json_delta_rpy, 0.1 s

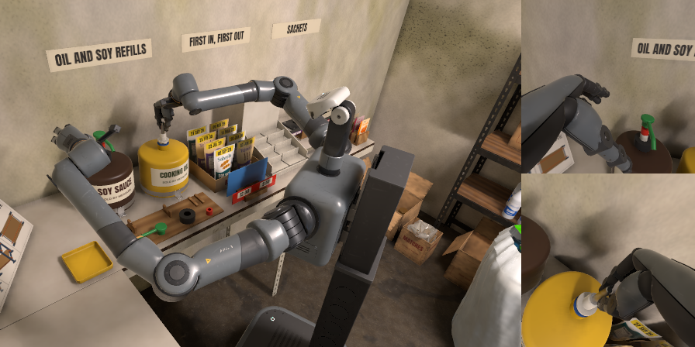R 698 -77 264, 2 0 -100, 95 -30 2, 0, tips 17 33 124, 24 54 125, 6 44 66, -13 43 59. L 688 276 365, 37 -67 -65, -92 -17 -35, 96, tips 17 13 122, 29 -106 123, 6 -107 125, -18 -107 121. Base. Camera -117 908 957, 31 -76 -57, -89 -45 11

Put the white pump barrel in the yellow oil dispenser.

{"right": {"position": {"x": 0.0, "y": -0.1, "z": -3.1}}}
